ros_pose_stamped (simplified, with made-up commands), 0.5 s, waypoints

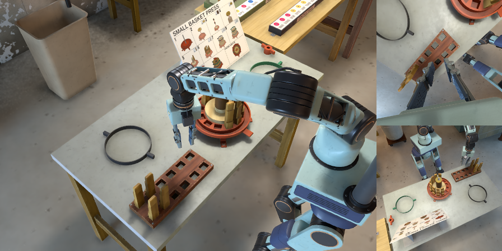R 474 165 213, -1 0 -100, -68 -73 1, 30. Base. Camera 77 817 1176, 33 -56 -76, -87 -50 -1
pose: {position: {x: 0.4742, y: 0.1649, z: 0.2130}, orientation: {x: 0.930, y: -0.367, z: -0.006, w: 0.004}}
gripper: {position: 0.0302}
base: {forward: 0.0000, left: 0.0000, turn_left: 0.000}

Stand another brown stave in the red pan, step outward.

pose: {position: {x: 0.4677, y: 0.2780, z: 0.1971}, orientation: {x: 0.742, y: -0.670, z: -0.003, w: 0.000}}
